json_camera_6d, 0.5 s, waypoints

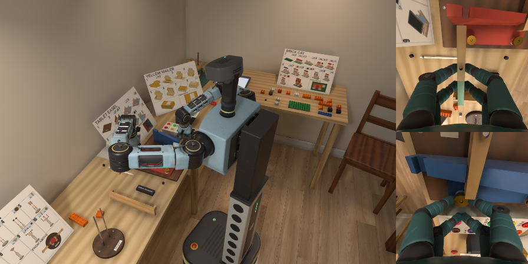R -73 34 1786, 6 59 80, -96 -18 21, 20, tips 19 -19 130, 19 17 130, -19 4 131, -19 -6 131. L -344 117 1503, -5 76 65, 94 26 -23, 5, tips 19 9 130, 19 -12 131, -19 -12 130, -19 9 130. Base. Camera 1212, 1 -77 -64
{"right": {"position": [-0.073, 0.034, 1.786], "rotation": [-0.270, 0.786, -0.556, -0.961, -0.183, 0.208], "gripper": 0.020, "thumb": [0.019, -0.019, 0.130], "index": [0.019, 0.017, 0.130], "middle": [-0.019, 0.004, 0.131], "ring": [-0.019, -0.006, 0.131]}, "left": {"position": [-0.344, 0.117, 1.503], "rotation": [0.341, -0.597, 0.726, 0.939, 0.255, -0.231], "gripper": 0.005, "thumb": [0.019, 0.009, 0.130], "index": [0.019, -0.012, 0.131], "middle": [-0.019, -0.012, 0.130], "ring": [-0.019, 0.009, 0.130]}, "base": [0.000, 0.000, 0.000]}

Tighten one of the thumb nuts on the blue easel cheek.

{"right": {"position": [-0.066, 0.036, 1.783], "rotation": [-0.627, 0.663, -0.410, -0.763, -0.416, 0.495], "gripper": 0.004, "thumb": [0.019, 0.009, 0.115], "index": [0.019, -0.025, 0.102], "middle": [-0.019, -0.034, 0.096], "ring": [-0.019, 0.032, 0.098]}, "left": {"position": [-0.344, 0.117, 1.503], "rotation": [0.341, -0.597, 0.727, 0.939, 0.255, -0.231], "gripper": 0.000, "thumb": [0.019, -0.017, 0.114], "index": [0.018, 0.029, 0.099], "middle": [-0.020, 0.028, 0.099], "ring": [-0.020, -0.030, 0.097]}, "base": [0.000, 0.000, 0.000]}
